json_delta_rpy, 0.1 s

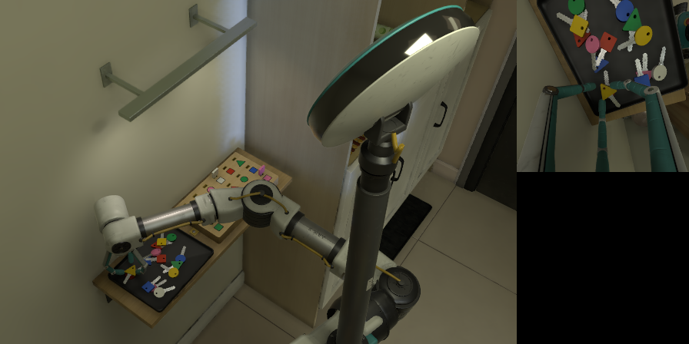R 636 192 26, 8 -8 -99, -80 60 -11, 34, tips 0 -23 199, 21 11 200, -21 11 200. Base. Camera -318 538 1514, 51 -43 -74, -62 -78 3

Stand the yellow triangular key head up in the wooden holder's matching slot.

{"arm": {"position": {"x": -0.1, "y": -0.1, "z": 5.8}, "grip": 0.11}}
